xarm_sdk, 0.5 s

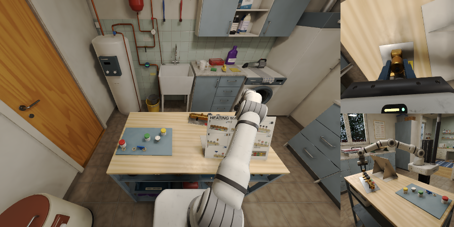R 682 -395 98, 0 0 -100, -96 27 0, 31. Base. Head 0 42. Camera 8 150 753, 74 0 -67, 0 -100 0
arm.set_servo_cartesian([681.7, -394.8, 98.5, 179.9, -0.2, -105.6])
arm.set_gripper_position(240)
base.move(0.0, 0.0, 0.0)
head.move(0.0, 42.1)

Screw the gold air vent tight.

arm.set_servo_cartesian([681.9, -394.9, 99.2, 180.1, 0.3, -169.4])
arm.set_gripper_position(8)
base.move(0.1, 0.0, 0.0)
